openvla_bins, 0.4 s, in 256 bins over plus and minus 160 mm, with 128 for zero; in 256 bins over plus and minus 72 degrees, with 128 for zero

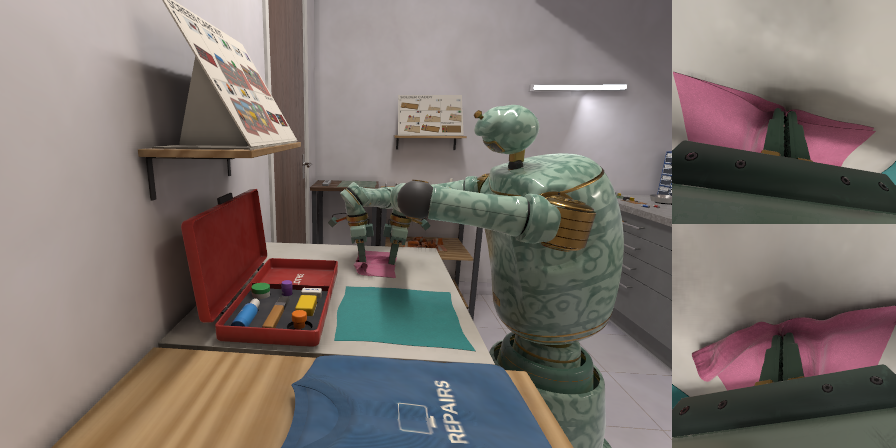R 88 116 1232, 14 96 23, 10 -25 96, 2. L 182 118 1226, -16 95 26, -10 24 -96, 3. Base. Camera 427, 1 -97 -24

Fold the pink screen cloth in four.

128 123 127 129 127 128 7 128 123 127 128 128 128 9 128 128 128
